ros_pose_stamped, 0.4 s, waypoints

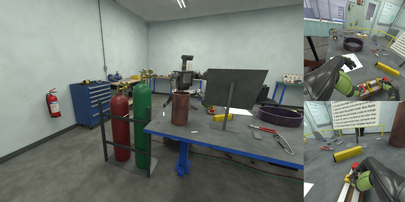R 698 -251 955, 60 35 -72, 55 -83 5, 1, tips 16 35 124, 16 57 125, 7 45 63, -10 43 56, -22 42 51. L 572 -61 1139, 39 -59 -71, -83 -55 1, 63, tips 15 -8 124, 24 -85 126, 6 -86 125, -10 -40 66, -22 -39 60. Base. Camera 1421 -1468 1402, -81 52 -29, 54 84 1
right_pose: {position: {x: 0.6977, y: -0.2508, z: 0.9549}, orientation: {x: -0.885, y: -0.277, z: -0.365, w: 0.086}}
right_gripper: {position: 0.0014}
right_thumb: {thumb_x: 0.0156, thumb_y: 0.0346, thumb_z: 0.1242}
right_index: {index_x: 0.0161, index_y: 0.0570, index_z: 0.1253}
right_middle: {middle_x: 0.0066, middle_y: 0.0450, middle_z: 0.0627}
right_ring: {ring_x: -0.0105, ring_y: 0.0431, ring_z: 0.0556}
right_little: {little_x: -0.0221, little_y: 0.0421, little_z: 0.0508}
left_pose: {position: {x: 0.5715, y: -0.0612, z: 1.1389}, orientation: {x: 0.815, y: -0.435, z: 0.335, w: 0.183}}
left_gripper: {position: 0.0626}
left_thumb: {thumb_x: 0.0151, thumb_y: -0.0079, thumb_z: 0.1244}
left_index: {index_x: 0.0237, index_y: -0.0853, index_z: 0.1256}
left_middle: {middle_x: 0.0061, middle_y: -0.0859, middle_z: 0.1252}
left_ring: {ring_x: -0.0095, ring_y: -0.0400, ring_z: 0.0656}
left_little: {little_x: -0.0216, little_y: -0.0394, little_z: 0.0597}
base: {forward: 0.0000, left: 0.0000, turn_left: 0.000}

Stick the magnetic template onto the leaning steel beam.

right_pose: {position: {x: 0.6969, y: -0.2501, z: 0.9420}, orientation: {x: -0.886, y: -0.277, z: -0.360, w: 0.087}}
right_gripper: {position: 0.0000}
right_thumb: {thumb_x: 0.0166, thumb_y: 0.0655, thumb_z: 0.1112}
right_index: {index_x: 0.0243, index_y: 0.0212, index_z: 0.1035}
right_middle: {middle_x: 0.0065, middle_y: 0.0443, middle_z: 0.0633}
right_ring: {ring_x: -0.0107, ring_y: 0.0434, ring_z: 0.0554}
right_little: {little_x: -0.0216, little_y: 0.0421, little_z: 0.0508}
left_pose: {position: {x: 0.5720, y: -0.0610, z: 1.1385}, orientation: {x: 0.816, y: -0.435, z: 0.334, w: 0.183}}
left_thumb: {thumb_x: 0.0152, thumb_y: -0.0082, thumb_z: 0.1243}
left_index: {index_x: 0.0237, index_y: -0.0856, index_z: 0.1256}
left_middle: {middle_x: 0.0061, middle_y: -0.0862, middle_z: 0.1252}
left_ring: {ring_x: -0.0096, ring_y: -0.0394, ring_z: 0.0650}
left_little: {little_x: -0.0213, little_y: -0.0392, little_z: 0.0591}
